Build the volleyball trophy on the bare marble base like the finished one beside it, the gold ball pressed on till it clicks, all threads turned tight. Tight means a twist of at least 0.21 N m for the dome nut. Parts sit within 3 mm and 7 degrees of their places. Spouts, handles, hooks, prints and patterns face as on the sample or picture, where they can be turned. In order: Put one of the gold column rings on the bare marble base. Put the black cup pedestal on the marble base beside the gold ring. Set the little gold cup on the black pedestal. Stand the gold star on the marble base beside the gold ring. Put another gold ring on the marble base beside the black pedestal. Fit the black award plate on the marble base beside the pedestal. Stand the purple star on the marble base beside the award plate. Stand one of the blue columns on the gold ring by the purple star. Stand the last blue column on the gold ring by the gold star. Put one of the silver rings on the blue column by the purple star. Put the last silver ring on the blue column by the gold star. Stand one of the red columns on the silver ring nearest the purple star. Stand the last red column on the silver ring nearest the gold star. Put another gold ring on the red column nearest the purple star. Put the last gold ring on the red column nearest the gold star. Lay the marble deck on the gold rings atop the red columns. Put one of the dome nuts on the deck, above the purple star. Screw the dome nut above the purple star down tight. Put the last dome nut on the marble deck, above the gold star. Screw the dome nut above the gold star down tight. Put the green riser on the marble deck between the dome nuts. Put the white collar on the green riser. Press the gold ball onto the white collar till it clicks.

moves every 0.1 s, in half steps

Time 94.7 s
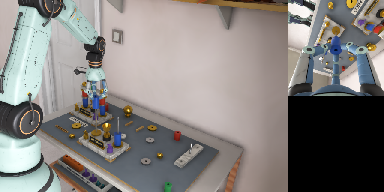C524 R450625523500600500560500580027t500478646i519511646m482510646e420514456

hold
R500518500
R500538500
R500554500
R500562500
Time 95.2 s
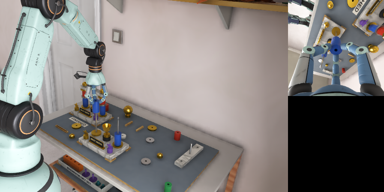C524 R450630523500600500560500580027t500478646i519511646m482510646e422516460

R500566500
R500566500
R500564500500500500500
R500566500
R500564500
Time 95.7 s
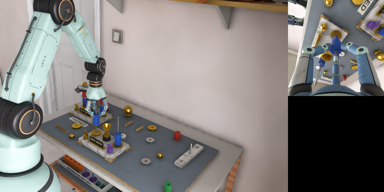C524 R450650523500600499560500580027t500478646i519511646m482510646e427522470

R500558500
R500544500
R500528500
R500512500
hold
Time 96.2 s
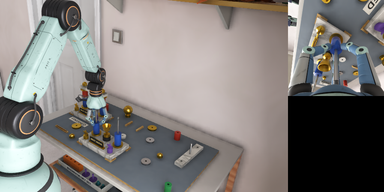C524 R450660523500600500560500580027t500478646i519511646m482510646e430527477

hold
R500502500500502500500t500506498i492495497m508495497
Rt500501500i499500500m501500500
R500500500500502500500t500498500i502501500m498501500
Rt500496500i503502500m497502500
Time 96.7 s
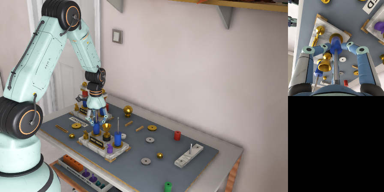C524 R450660523500600500561500579030t500477646i520512646m480511647e430527477

Rt500494500i505503500m494503500
Rt500495500i505503500m494503500
Ri503502500m496502500
R500484500
R500464500t500496500i504502500m497502500
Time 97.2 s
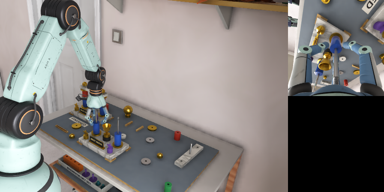C524 R450658523500600500562500579043t500471646i525515646m474514647e429527476

R511438498t500493500i506503500m494504500
R524418495
R545418484m497502500
R565434468
R578448457
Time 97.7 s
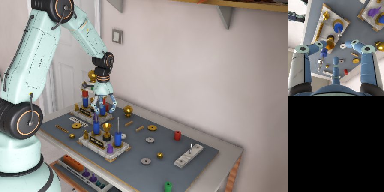C524 R461639518500600500562500579055t500464646i531518646m469518647e427519463

R580462449
R581470443
R580476440
R580482437
R581488435498498500500
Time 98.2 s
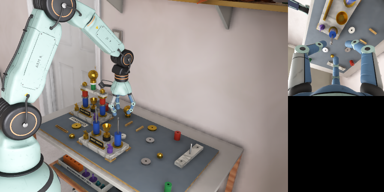C524 R483632502500600500561500579055t500464646i531518646m469518647e431517455

R581494433
R581502433
R577518436
R574534439
R566554447
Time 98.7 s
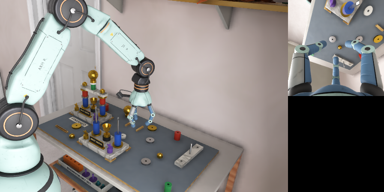C524 R504636484499600500561501579055t500464646i531518646m469518647e442520453

R555574459
R539590472
R526596484500500498500
R514600491
R507598496
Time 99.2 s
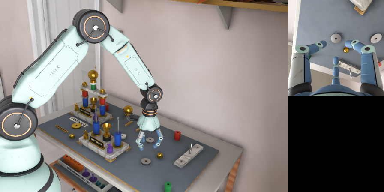C524 R513662478499600500561501579055t500464646i531518646m469518647e458532457

R504582499
R502560500
R500530500
R498512500
hold
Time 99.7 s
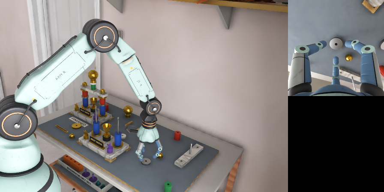C524 R513673478500600500561500579055t500464646i531518646m469518647e465540460

hold
R500514500
R500530500
R500536500
R500534500t500504500i496498500m504498500
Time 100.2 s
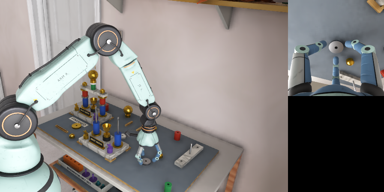C524 R513679478500600500561500579055t500464646i531518646m469518647e468543461

R500522500
R500510500t500504500i496498500m504498500
R500504500t500504500i496498500m504498500
Rt500504500i496498500m504498500
Rt500504500i496498500m504498500
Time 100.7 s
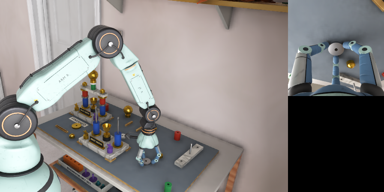C524 R513681478500600500561500579043t500471646i525514646m473515647e469545462

Rt500504500i496498500m505497500
Rt500504500i496498500
R496502499t500501500i499499500
R496500499t500499500i501500500m506497499
Rt500503499i496497498m505497498
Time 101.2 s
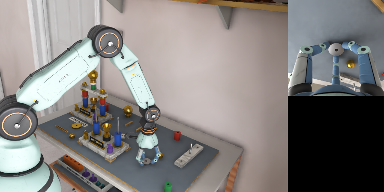C524 R513681478500600500561500579040t500472647i524514647m475514647e469545462

R500498500t500507498i491495497m507496497
R500482500t500506498i492496497m504497498
R500462502i493497498
R492440506t500504499i494497498
R483422512i495496498m505498498
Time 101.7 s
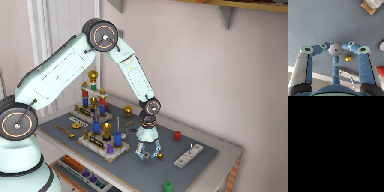C524 R512671479500600500561500579038t500474646i522514646m475514647e465539460

R469416519
R457418527m505498499
R452422530
R449424533t500505498i493496497m505497498
R447426535m506497498
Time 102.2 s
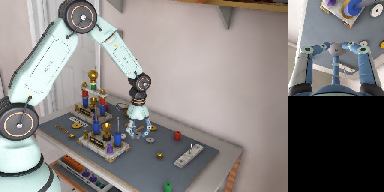C524 R499648487501600500561500579038t500474646i522513646m475514647e448525457

R447426535
R445430534
R442434538
R440446539
R440460539
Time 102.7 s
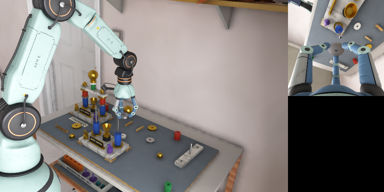C524 R484631497501600500561500579038t500474646i522513646m475514647e431516453

R456494529
R478520515
R495522505i494495498
hold
hold
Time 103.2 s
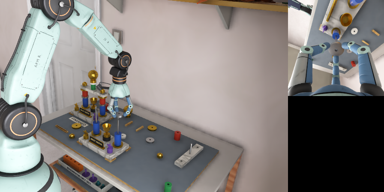C524 R479633500500600500561500579038t500474646i523513646m476514646e430516454

hold
R498506500
R496512499
R498516500
R500516500
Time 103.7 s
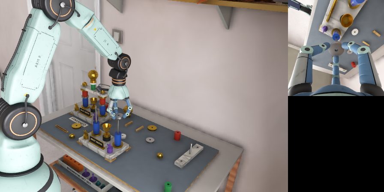C524 R479636500500600500561500579038t500474646i523513647m476514646e430516455

hold
hold
hold
R498518500
R500538500i493496497m504497498
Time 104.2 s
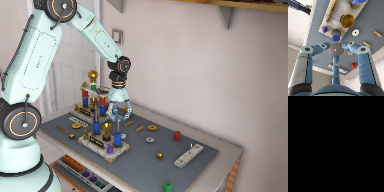C524 R479639500500600500561500579038t500474646i523513646m476514646e432517456

R501552502
R500560500
R498560500
R500556500
R500542500
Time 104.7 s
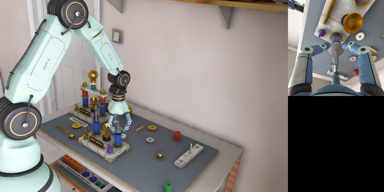C524 R479655500500600500561500579038t500474646i522513646m475514646e439523463

R500528500
R500514500
hold
hold
Rt500504499i496496499m504498500
R500500500500502500500t500501500i499499500m501499500
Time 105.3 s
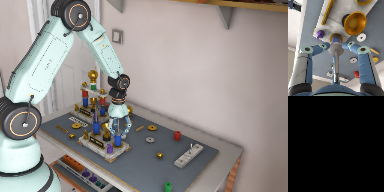C524 R479657500500600500561500579038t500474646i522513646m475514646e441525465

Rt500499500i501501500m499500500
Rt500497500i502502500m497502500
Rt500495500i504502500m496503500
Rt500494500i506503500m495503500
R500498500m498502500
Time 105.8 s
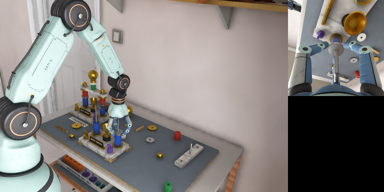C524 R479657500500600500562500579046t500469646i525515647m471516647e441525465

R502482500
R510464502t500497500i503501500m499501500
R540466511t500498500
R577480522
R595506534
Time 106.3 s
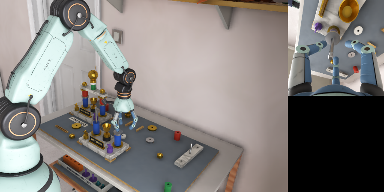C524 R487651502500600500562500579055t500464646i531518647m469518647e442525464

R599526542
R592540546
R587546551500498498500
R580554554
R570560553
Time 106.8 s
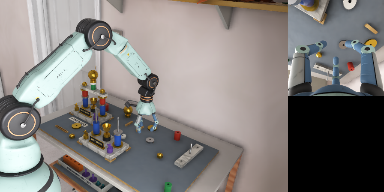C524 R512662515499600499561501579056t500464646i531518647m469518647e459544474

R548560540
R524552522
R508532510
hold
R500502500
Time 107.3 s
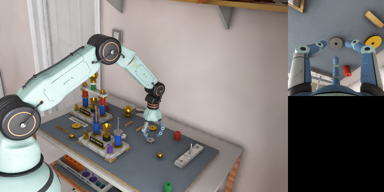C524 R519672521500600499561501579056t500464646i531518647m469518647e465556479

hold
hold
R500512500
R500528500
R500538502
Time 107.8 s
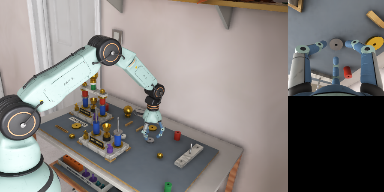C524 R519675521500600500561500579056t500464646i531518647m469518647e466558480

R500536502t500503500i497498500m504498500
R500526500t500505500i496498500m505497500
R500512500i496498500
Rt500505500i496498500m505497500
Rt500505500i496498500
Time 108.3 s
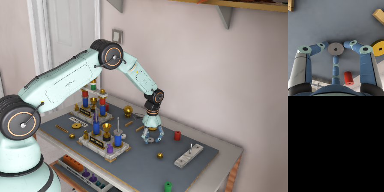C524 R519681521500600500561500579046t500470646i527516647m472516647e467561481

Rt500505500i496498500m505497500
Rt500505500i496497500m506497499
Rt500499500i500499500
Rt500501500i499499500m502499500
R498500500t500505498i495496498m505497498
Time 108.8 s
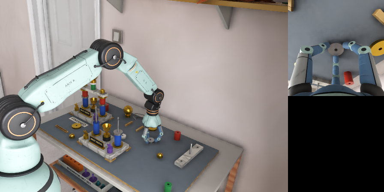C524 R519681521501600500561500579040t500473647i524514647m475514647e467561481

R498484500t500509497i491494496m509495496
R496462499
R482438500t500506498i492495497m508495497
R459422501m507496498
R438418502i493496498m506496498
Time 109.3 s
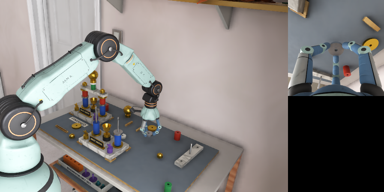C524 R516671521500600500561500579037t500474646i524514646m476514646e462551479

R422426500
R416434501
R411436502
R409440503
R409442503t500505498
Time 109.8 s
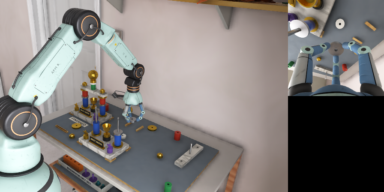C524 R492650522501600500561499579038t500474646i524514647m476514646e445532473

R407442503m506496498
R407444503
R405446503
R405446503
R403454502
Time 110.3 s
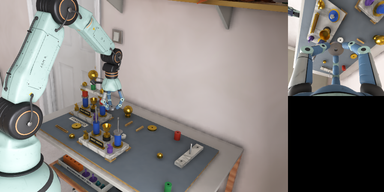C524 R466635523501600500561499579038t500474646i523514647m476513647e429520464

R403466502
R425490503
R458516503
R481522502i494495497
hold
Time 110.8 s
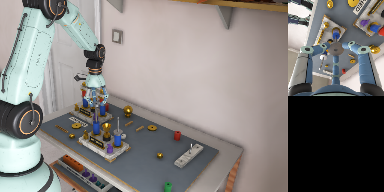C524 R450633523501600500561500579038t500474646i524514646m476513647e422516461

hold
hold
R500506500
R498512501
R498516501
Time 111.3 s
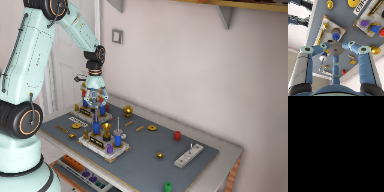C524 R449635523500600500561500579038t500474646i524513646m476513647e423517462

R500514500
hold
R500502500
hold
hold
R500518500
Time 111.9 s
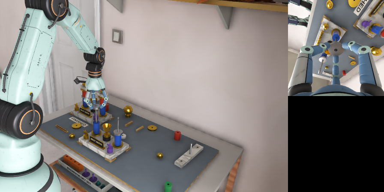C524 R449637523500600500561500579038t500474646i524513646m476513647e423517463

R500538500
R502552500
R500558500
R500562500
R500560500i494496498m505495498
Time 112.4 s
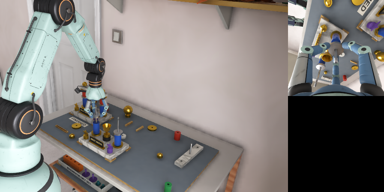C524 R449650523500600500561500579038t500474646i524513646m476513647e427522471

R500546500
R498528500
R498512500
hold
hold
Rt500503499i497498499m503498499
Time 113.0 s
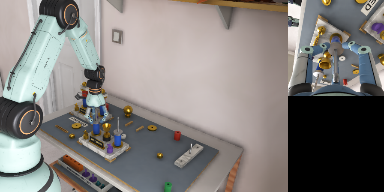C524 R449657523500600500561500579038t500474646i524514646m475513646e428526475

R500500500500502500500t500499500i500499500m501500500
Rt500498500i502501500m498501500
Rt500496500i504502500m496502500
Rt500493500i506503500m495503500
Ri504503500m496503500
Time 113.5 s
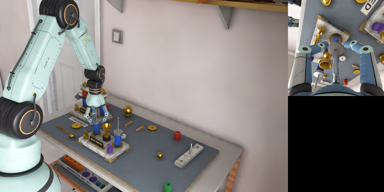C524 R449657523500600500562500579049t500468646i528516646m471516647e428526475

Rm498502500
R502488500
R506470499t500501500i500499500m502500500
R531462501t500504499i495497499m506497498
R567468503502500499500t500515495i481489493m520489492
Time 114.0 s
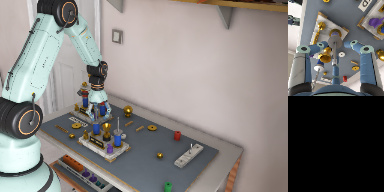C524 R454651524500600500561500579045t500468646i527515646m474515646e428524472

R593484505503500497500t500506499i493496498m508496498
R605496506503500497500t500514496i483490493m517490493
R605502506503500497500t500493503i509505504m490506504
R603506506503500497500
R605508506503500497500
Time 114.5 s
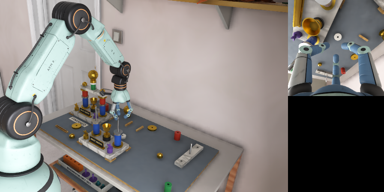C524 R483651525502600503561496579040t500471646i523514646m477514646e439529473

R605510506503500497500
R605510506503500497500
R603510506505500497500
R603512506505500495500
R603512506
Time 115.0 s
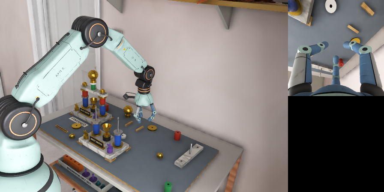C524 R511654526505600506561493579045t500469647i526515647m473516646e454540475

R603512506503500497500
R605514506503500497500
R605516506503500495500
R605518508505500495500
R603520508
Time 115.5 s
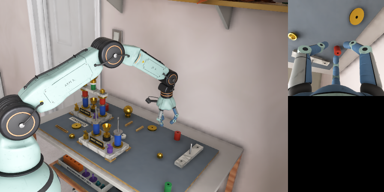C524 R540658528507599509561489579045t500469647i526515647m473516646e469558477

R601526505503498497500
R581530504503498497500
R551534504503500497500
R524526503
R510510502
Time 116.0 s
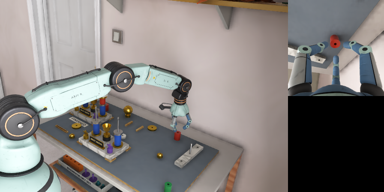C524 R555665529508599510560487579045t500469647i526515647m473516646e479581477

hold
hold
R500502500
R500512500
R500526500
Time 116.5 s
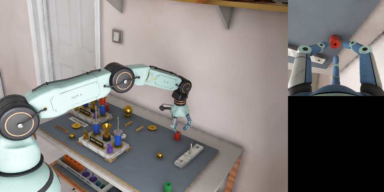C524 R556667529508599510560487579045t500469647i526515647m473516646e479582477

R500542502
R500552502t500505500i496498500m503498500
R500546500
R500530500t500505500i496497500m504498500
R500514500t500505500i496497500m504498500
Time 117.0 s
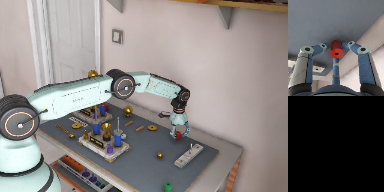C524 R556678529508599510560487579036t500474647i522513647m477514646e480589478

Rt500505500i496498500m504498500
Rt500505500i495498500m503498500
Rt500502500i495498500m503498500
R500498500i498499499m501499499
R498482500t500507497i491494495m509495496
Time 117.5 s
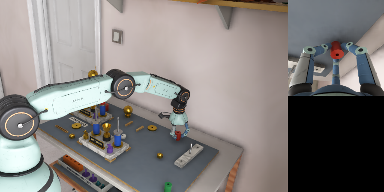C524 R555677529508599510560487579030t500478647i519512647m479512646e480589478

R494460499t500513494i484490491m516491492
R472442489t500517492i480488489m520489490
R443434479
R426432473
R419438471500500500500t500515493
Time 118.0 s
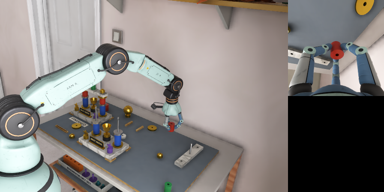C524 R543661524509599511560486579026t500480646i518511646m481511646e473564476

R415444470
R413444467
R416446466
R413446467
R411446467
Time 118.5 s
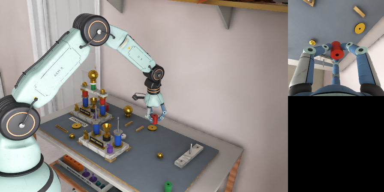C524 R519646516510599511560485579026t500480646i518511646m481511646e456537468

R415448468
R414448466
R413448467
R411450467i481487489m519491491
R412454465
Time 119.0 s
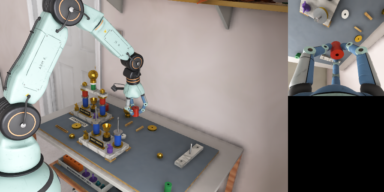C524 R495632507510599511560485579026t500480646i519511646m481511646e437520457

R410460465
R414470464
R440498474
R468520486
R488518497
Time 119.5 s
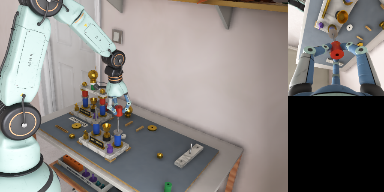C524 R479630500509599511560486579026t500480646i519510646m481511646e424512448

hold
hold
hold
R500506500497500503500
R500512500494500507500
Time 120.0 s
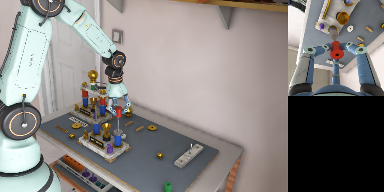C524 R479631500507599509560488579026t500480646i519510646m481511646e425513448

R502516500
R500514500
R500508500
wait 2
R500500500
R500502500
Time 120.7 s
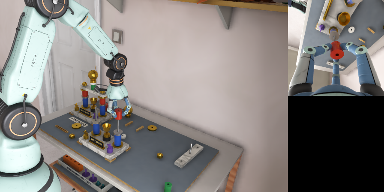C524 R479634500506599508561490579026t500480646i519510646m481511646e427514450

R500516500
R500532500
R500546500
R498554500
R498556500500500498500
